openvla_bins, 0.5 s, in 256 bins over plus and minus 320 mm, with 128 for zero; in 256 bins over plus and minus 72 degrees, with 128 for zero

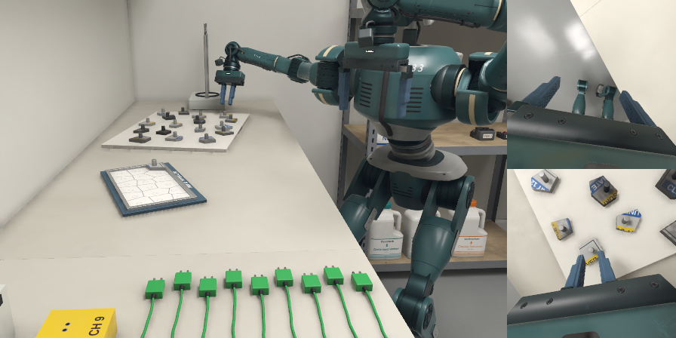R -109 -269 1823, -15 99 -7, -93 -12 34, 24. L 228 -119 885, 0 95 31, -75 -21 62, 110. Base. Camera 391, 0 -95 -31

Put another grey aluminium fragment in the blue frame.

126 140 127 128 127 127 56 128 128 128 128 128 128 255 128 128 128
